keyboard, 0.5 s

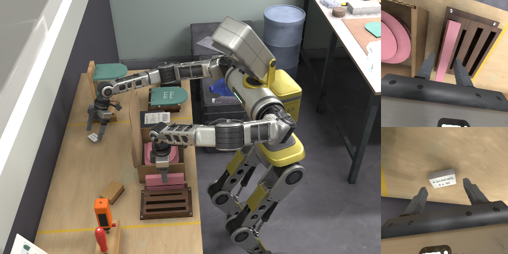R -481 1237 1478, -34 88 -33, 69 0 -72, 77. L -144 1173 1141, 0 100 0, 5 0 -100, 42. Base. Camera 1277, -3 64 77, 100 4 0

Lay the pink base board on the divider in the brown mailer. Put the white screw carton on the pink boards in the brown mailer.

R> a3 f20 s1 L> f23
